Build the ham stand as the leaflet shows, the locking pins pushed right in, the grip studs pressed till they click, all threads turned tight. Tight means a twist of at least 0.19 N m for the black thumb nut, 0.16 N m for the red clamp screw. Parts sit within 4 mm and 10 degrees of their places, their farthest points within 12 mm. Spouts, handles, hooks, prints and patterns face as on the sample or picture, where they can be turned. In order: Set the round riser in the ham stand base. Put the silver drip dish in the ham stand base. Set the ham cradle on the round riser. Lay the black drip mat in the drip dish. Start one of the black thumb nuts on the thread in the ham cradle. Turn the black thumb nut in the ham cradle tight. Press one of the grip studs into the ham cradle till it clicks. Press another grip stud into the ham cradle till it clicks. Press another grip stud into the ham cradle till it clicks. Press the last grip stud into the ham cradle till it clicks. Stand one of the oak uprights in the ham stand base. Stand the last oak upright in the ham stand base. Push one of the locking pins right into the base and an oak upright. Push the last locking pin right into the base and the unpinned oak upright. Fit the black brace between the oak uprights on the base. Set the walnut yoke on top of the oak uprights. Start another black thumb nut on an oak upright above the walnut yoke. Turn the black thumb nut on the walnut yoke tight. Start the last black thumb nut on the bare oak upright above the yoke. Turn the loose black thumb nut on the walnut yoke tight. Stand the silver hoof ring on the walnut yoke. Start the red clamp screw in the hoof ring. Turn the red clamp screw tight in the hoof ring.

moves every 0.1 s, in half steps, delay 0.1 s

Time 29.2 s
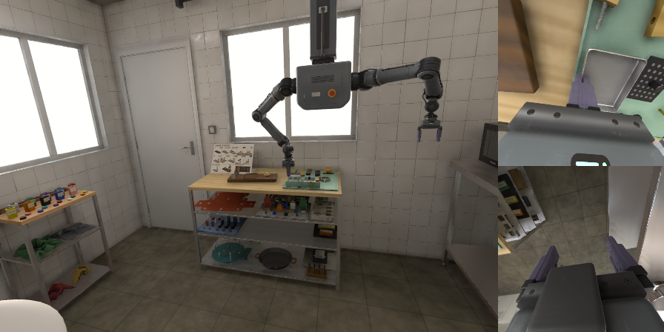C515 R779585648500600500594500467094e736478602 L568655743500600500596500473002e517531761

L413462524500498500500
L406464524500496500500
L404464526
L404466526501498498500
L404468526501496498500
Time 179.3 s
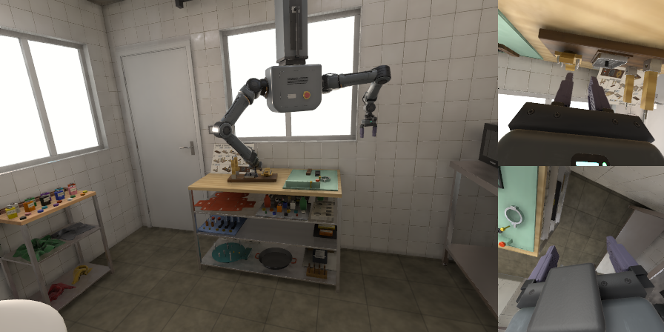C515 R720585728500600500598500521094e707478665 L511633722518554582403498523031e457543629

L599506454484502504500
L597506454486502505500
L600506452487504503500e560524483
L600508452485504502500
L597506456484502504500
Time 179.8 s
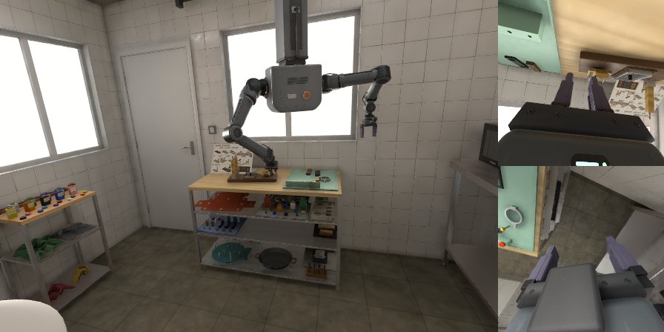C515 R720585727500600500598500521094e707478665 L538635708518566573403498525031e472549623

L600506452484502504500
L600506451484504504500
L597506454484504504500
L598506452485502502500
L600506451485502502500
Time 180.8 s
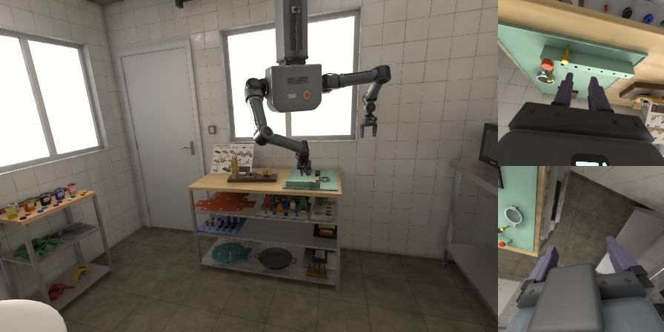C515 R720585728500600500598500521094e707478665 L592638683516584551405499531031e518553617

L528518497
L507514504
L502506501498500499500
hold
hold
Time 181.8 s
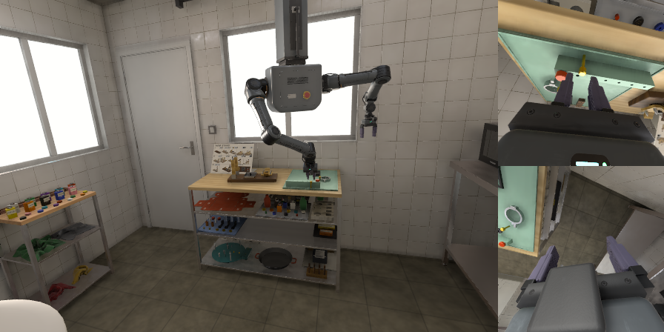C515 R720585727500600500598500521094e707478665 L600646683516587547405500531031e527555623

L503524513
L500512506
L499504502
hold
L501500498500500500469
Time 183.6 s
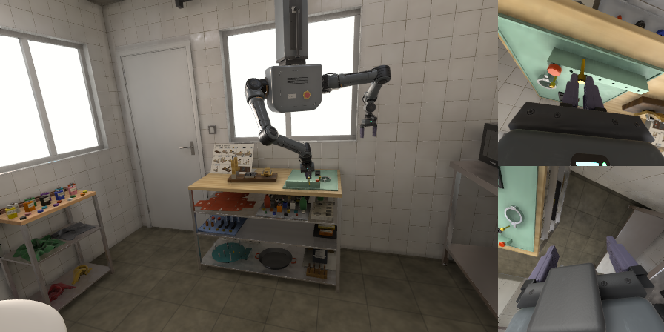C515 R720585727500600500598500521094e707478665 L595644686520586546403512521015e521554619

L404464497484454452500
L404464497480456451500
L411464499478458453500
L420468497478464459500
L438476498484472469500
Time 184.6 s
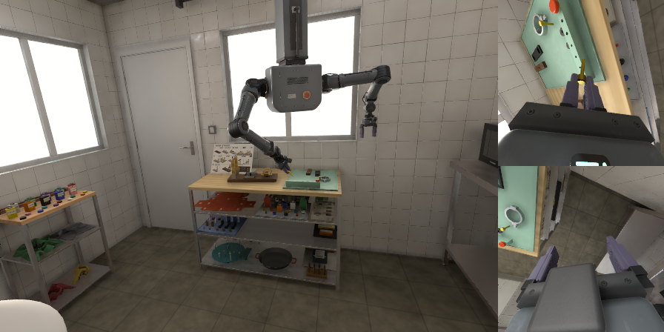C515 R720585728500600500598500521094e707478665 L560630685546578544432562460015e481539607

hold
B503504496
B509510490
B517517483
B523524477
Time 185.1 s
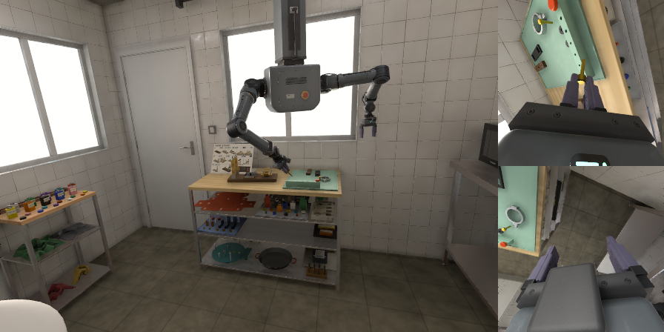C515 R718585726500600500598500519094e705478665 L557630687546578543431562462015e478539609

B529530470
B534536465
B539540460
B542543456
B545546453
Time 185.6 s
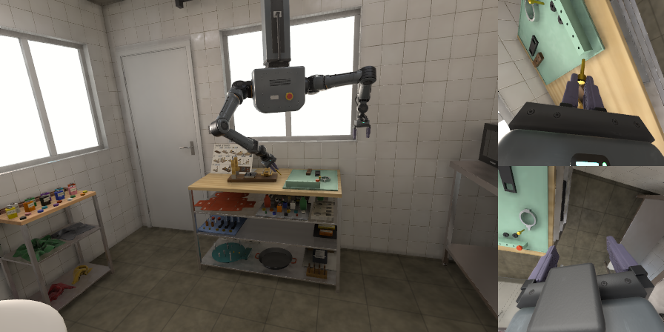C515 R702585721500600500600500506094e683478662 L538630703551578536427562471015e451539634

B547547452
B548548451
B547548451
B546547453
B544544455
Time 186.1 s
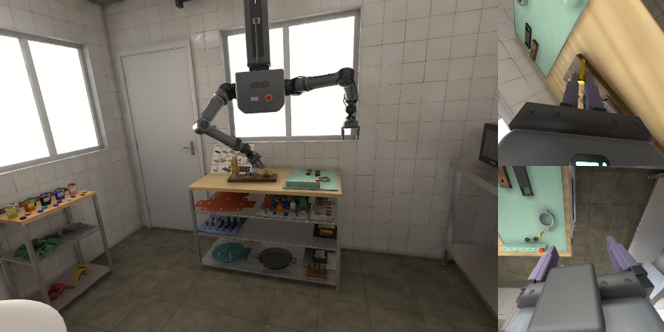C515 R679585717500600500599500487094e650478662 L514630729557578526423562485015e417539677

B540541458
L502500499 B536537463
B531532468
B525526473
B519520480
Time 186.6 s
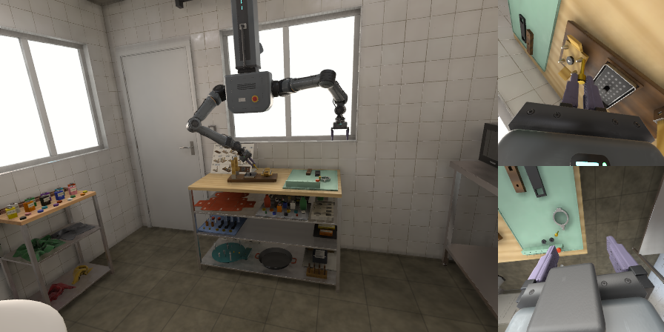C515 R661585717500600500596500473094e623478667 L500630753560578518421562496015e395539717

B513513487
B506506494
hold
hold
hold
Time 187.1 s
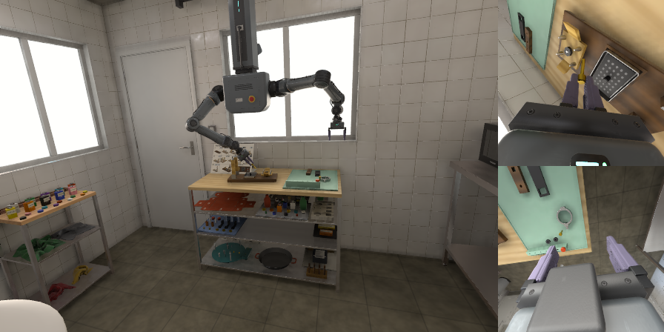C515 R657585717500600500595500470094e615478669 L497630758561578516421562499015e390539729

hold
Le495502509
Le486512536
Le480518559
Le479520569
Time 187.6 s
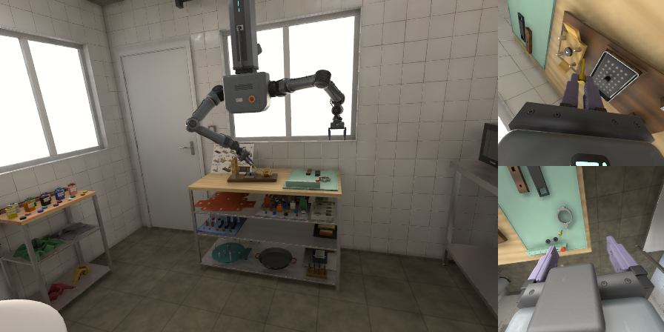C515 R657585717500600500595500470094e616478669 L497630758561578516421562499015e388540732

Le483520570
Le490520568
Le494518567
Le497516565
Le502516563
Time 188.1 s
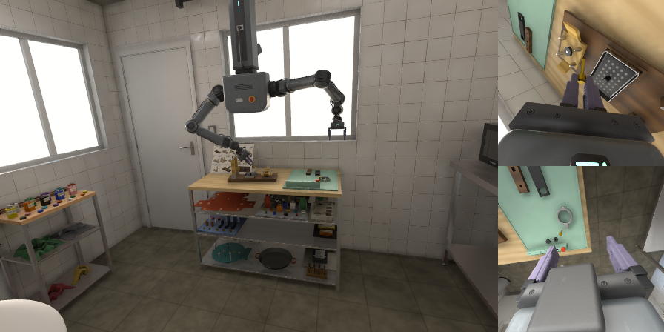C515 R657585717500600500595500470094e616478669 L497630758561578516421562499015e385546751

Le504516561
Le507514558
Le506508539
hold
hold
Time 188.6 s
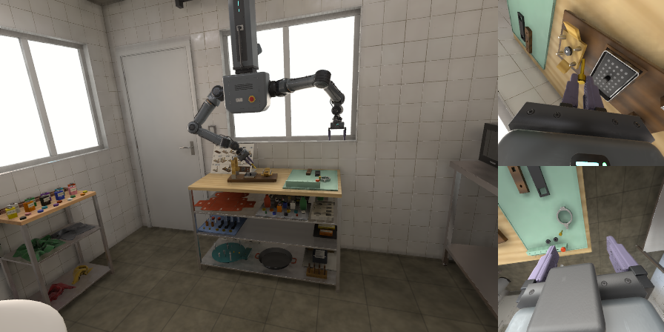C515 R657585717500600500595500470094e616478669 L497630758561578516421562499015e386549766

hold
hold
L505492503506510502500
L509482505514522502500
L516476510522538504500
L522472512529550506500
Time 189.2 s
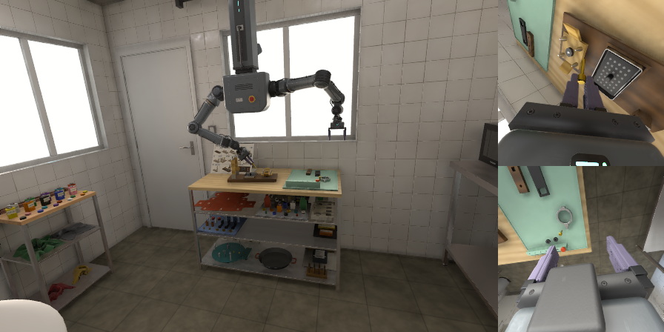C515 R657585717500600500595500470094e616478669 L498628759562577515421561508015e386549767

L525470515534558503500
L525468513537562502500
L525466515539562502500e508502554
L527466514539562500500
L527468516538562498500
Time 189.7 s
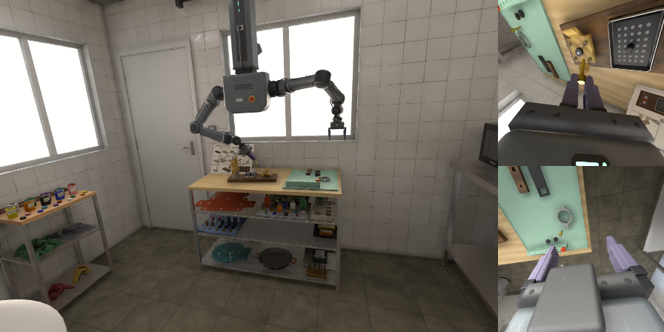C515 R657585717500600500595500470094e616478669 L505620762564576506440546565015e387550779

L525468515538562498500
L525468515540562496500
L527468516541562494500
L527466516539560492500
L525466515539558492500
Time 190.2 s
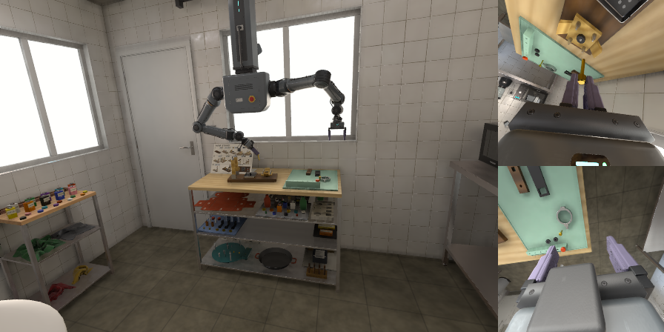C515 R657585717500600500595500470094e616478669 L512611767567574496491514599015e390549792

L524468513538556492500
L522474512533550492500e525494552
L518480509525538492500e522494541
L513486506516526494500
L506492502509512496500
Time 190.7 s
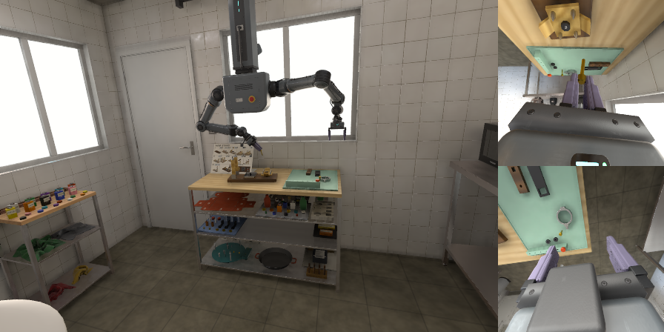C515 R657585717500600500595500470094e616478669 L518603770568572487538481590015e396548805

hold
hold
L499500502
hold
hold
B499502502
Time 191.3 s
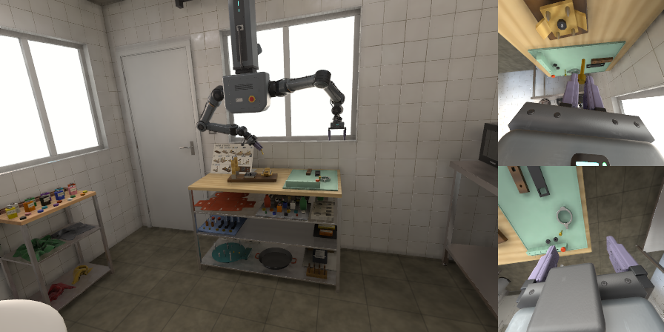C515 R657585717500600500595500470094e616478669 L518602770568572486542476587015e396547806

B496509510
B493520520
B489532530
B485541539
B481548547
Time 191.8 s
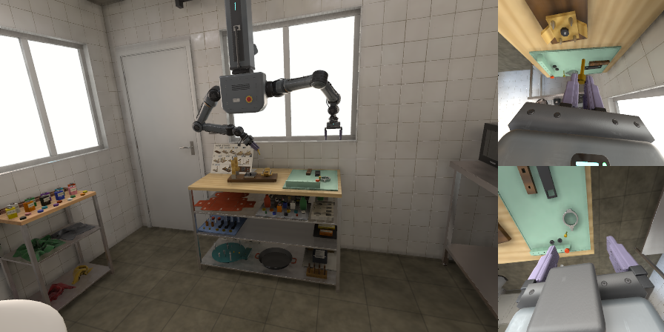C515 R650585726500600500597500475094e611478676 L509602771569572490537476590015e385547800

B479554553
B477558557
B476560560
B475561560
B476559559
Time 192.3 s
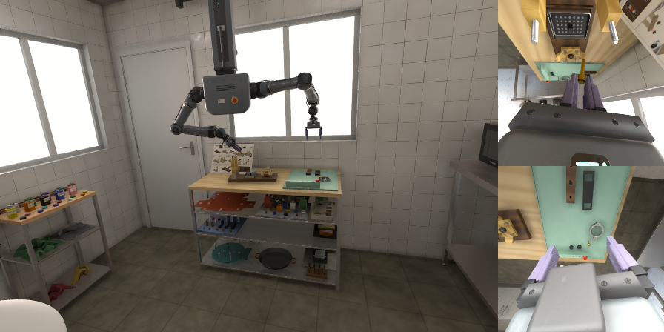C515 R618585753500600500600500495094e590478696 L470602769570572504518476595015e343547772

B478556555
B480551550
B483544544
B486535536
B490526526
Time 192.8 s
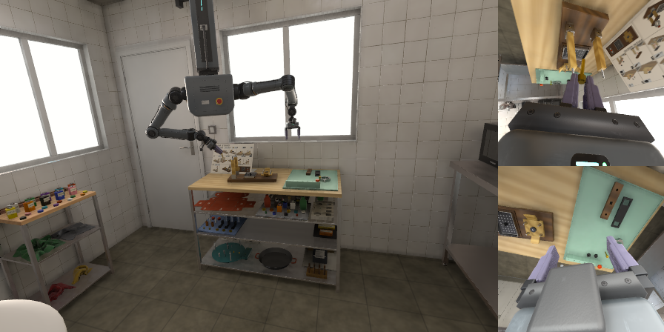C515 R582585773500600500599500516094e566478712 L434602759567572518499476597015e309547737

B494516515
B498506506
hold
hold
hold
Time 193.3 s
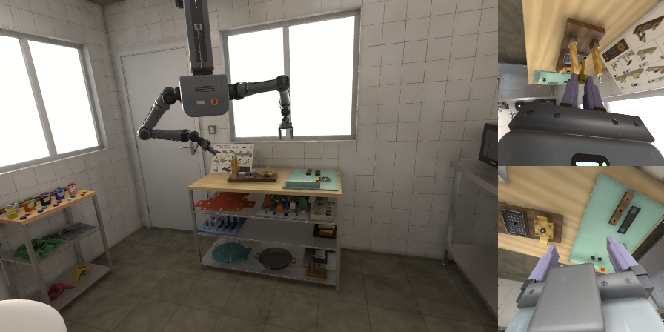C515 R572585777500600500598500521094e559478715 L425602755566571522493476597015e301547726

hold
hold
L501502504506508502500
L502506509514520502500
L504518516526534505500
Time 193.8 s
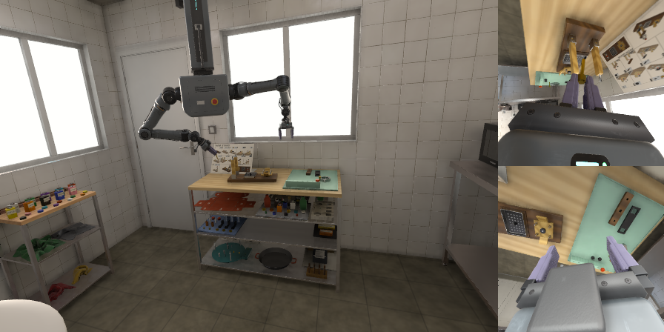C515 R572585777500600500598500521094e559478715 L425603756567571521498473596015e301547727

L505530520534544505500
L506536524540552505500
L505538526542554505500
L507540527545554504500
L507540527545556504500
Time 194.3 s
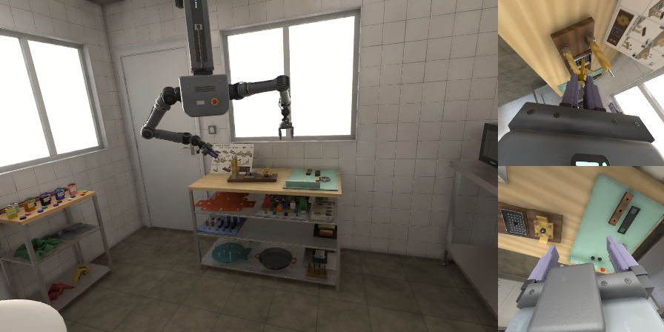C515 R572585777500600500598500521094e559478715 L427612762572568515539443573015e303547736

L505540526547554502500
R498500499500498500500 L505538526548554500500e517494546
R485502496500492500500 L506540524548552499500e520494547
R467508493500482500460 L505538528548552499500
R440530484500468500460 L505540526548552499500
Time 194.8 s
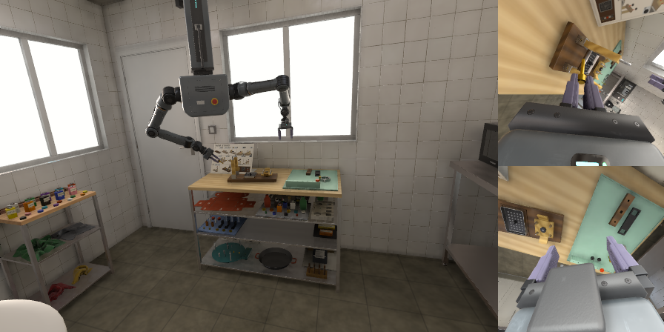C515 R570585777500600500597500525094e559478715 L429623769577564506563423514015e308546748

R419550478500456500460e500508500 L505540526549550497500
R403562476500448500500e505514514 L505540526551550495500
R395566476500444500500e510512525 L503538526552550493500
R393568475499442502460e513518537 L505538528552548491500
R395568476499442502460e517518560 L505540526552548491500
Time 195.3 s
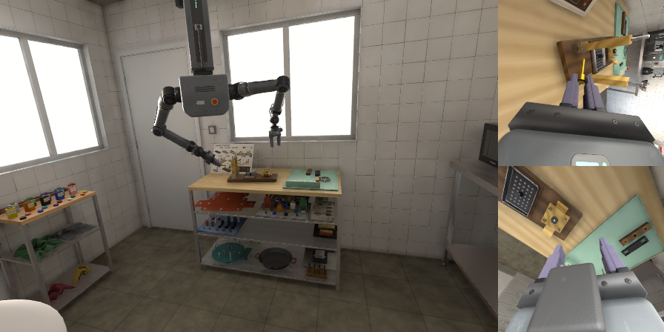C515 R545601771501600500576500566061e560480717 L430633777581559498550430449015e316546759

R397568474500444500460e521514605 L505540526552548491500
R401570475500446500460e517516652 L507536529553546489500
R409580477500450500462e500542674 L507538527553544487500
R419588478501456502500 L506538524551542487500
R438602485501466502500e464596633 L509536521547538488500
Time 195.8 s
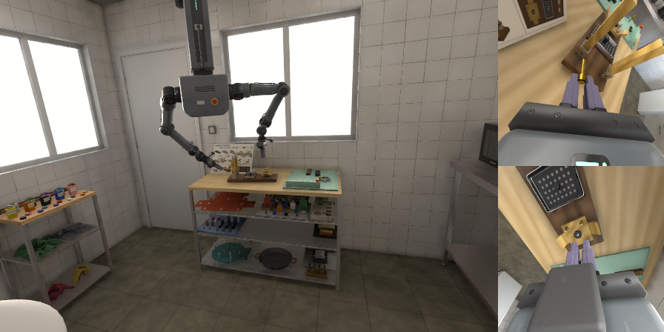C515 R519621764501600500534500594003e564487750 L432644784584554490512464407015e329546768

R455614492500476500500e456612594 L515534521544536489500
R467624491499486502500e453616560 L527532514538530490500
R479616492499494502500e453602537 L533530507529522491500
R497586497 L539522500518512495500
R500556500 L540512496
